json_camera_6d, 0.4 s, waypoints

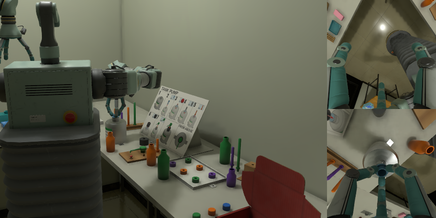R -252 26 1948, -4 97 23, -76 12 -64, 22, tips 0 -17 146, 18 10 147, -17 11 147. L -659 -218 1605, -1 97 26, 98 -4 18, 142, tips 0 82 147, 71 -41 147, -71 -41 147. Base. Camera 687, 1 -97 -26
{"right": {"position": [-0.252, 0.026, 1.948], "rotation": [0.653, 0.200, -0.730, -0.756, 0.118, -0.644], "gripper": 0.022, "thumb": [0.000, -0.017, 0.146], "index": [0.018, 0.010, 0.147], "middle": [-0.017, 0.011, 0.147]}, "left": {"position": [-0.659, -0.218, 1.605], "rotation": [-0.187, -0.256, 0.948, 0.982, -0.043, 0.182], "gripper": 0.142, "thumb": [0.000, 0.082, 0.147], "index": [0.071, -0.041, 0.147], "middle": [-0.071, -0.041, 0.147]}, "base": [0.000, 0.000, 0.000]}

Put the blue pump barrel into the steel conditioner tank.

{"right": {"position": [-0.252, 0.027, 1.948], "rotation": [0.654, 0.200, -0.730, -0.756, 0.119, -0.644], "gripper": 0.021, "thumb": [0.000, -0.023, 0.146], "index": [0.020, 0.012, 0.146], "middle": [-0.019, 0.012, 0.146]}, "left": {"position": [-0.659, -0.218, 1.605], "rotation": [-0.187, -0.257, 0.948, 0.982, -0.043, 0.182], "gripper": 0.142, "thumb": [0.000, 0.082, 0.147], "index": [0.071, -0.041, 0.147], "middle": [-0.071, -0.041, 0.147]}, "base": [0.000, 0.000, 0.000]}
